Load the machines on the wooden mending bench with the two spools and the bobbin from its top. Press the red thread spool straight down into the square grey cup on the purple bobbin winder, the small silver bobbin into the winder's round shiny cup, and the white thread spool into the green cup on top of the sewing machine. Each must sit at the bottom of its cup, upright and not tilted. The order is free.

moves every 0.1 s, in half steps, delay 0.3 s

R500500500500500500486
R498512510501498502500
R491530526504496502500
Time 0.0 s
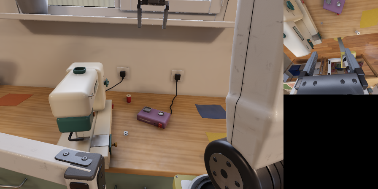C527 R507506382500600500600500495068

R486552544507494502500
R479568558510492502500
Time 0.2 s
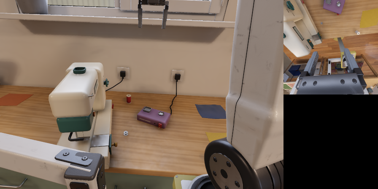C527 R507506382500600500600500495056

R477578568511490504500
R476582569511490504500
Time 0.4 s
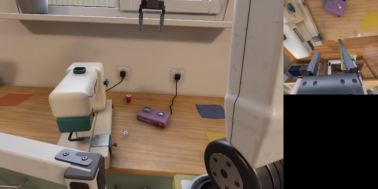C527 R506510386499600502600501496054

R477582571511490504500
R476582572513490502500
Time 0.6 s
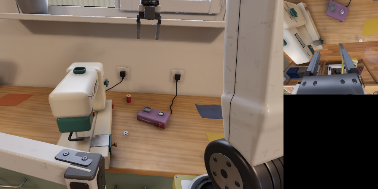C527 R504517392498600506600502500054

R476582572513490502500
R474582571513490502500
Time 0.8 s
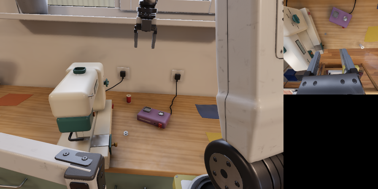C527 R501526400497600509600503503054

R477580571513490502500
R477582571513490502500
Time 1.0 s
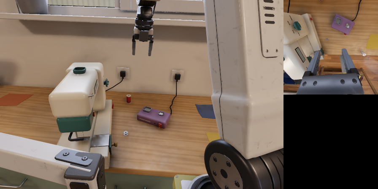C527 R499535407496599514600503507054

R477582571513490502500
R476582572513490502500
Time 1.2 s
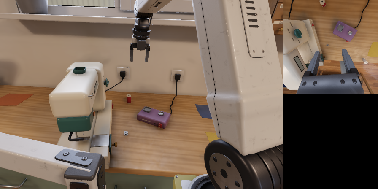C527 R496543415494598518599504511054

R476580572513490502500
R477580571513490502500
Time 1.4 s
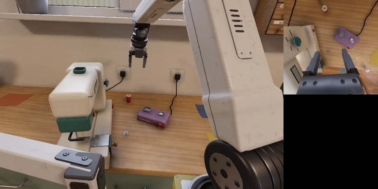C527 R494552422493597521599504515054

R477582571513490502500
R477582571513490499500
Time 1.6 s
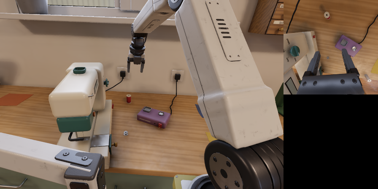C527 R492560430491596525598504519054

R476582569513490499500
R474580571514492501500
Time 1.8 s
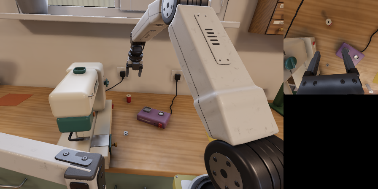C527 R489569437490595529597504522054

R477582565511492501500
R479584558510492499500
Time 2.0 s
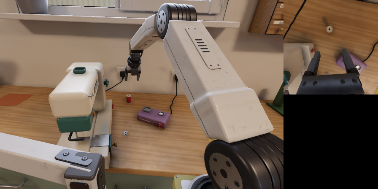C527 R487577445489594533597502526054

R486574542
R491558524504498502500
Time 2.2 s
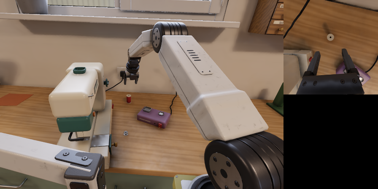C527 R484586452488592537596501529054

R496536511
hold
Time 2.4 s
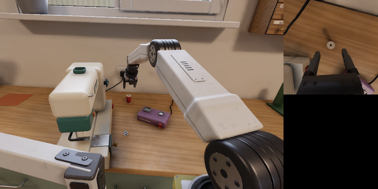C527 R482595458487591539595500532054

hold
hold
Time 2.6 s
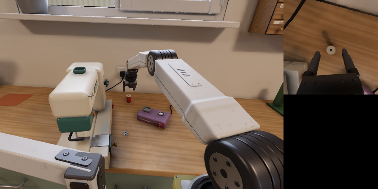C527 R482600460486591540595500532054

R500500500
R500504500
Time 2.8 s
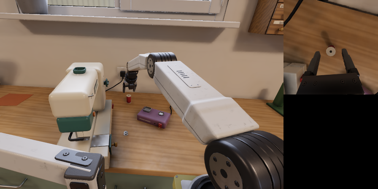C527 R482601460486590540595500532054

R499522498
R496538498
R496550498
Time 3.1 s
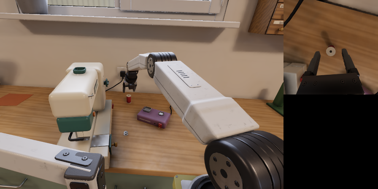C527 R482601460486590540595500532054

R499550498
R500542500
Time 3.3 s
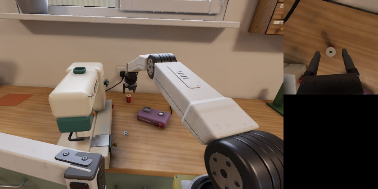C527 R482604460486591540595500532054

R500530500
R500516500
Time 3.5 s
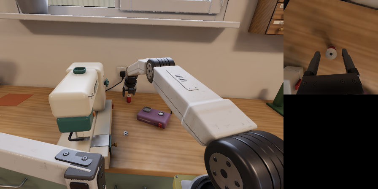C527 R481609460486591540595500532054

hold
hold
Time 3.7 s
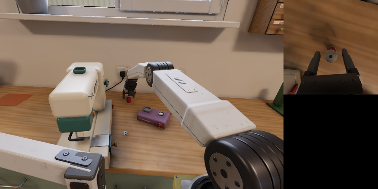C527 R481613460486591540595500532054

R502500499500500500460
R502500499500500500460
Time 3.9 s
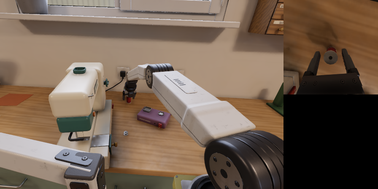C527 R481614460486590540595500532054

R500500500500500500460
R500500500500500500471
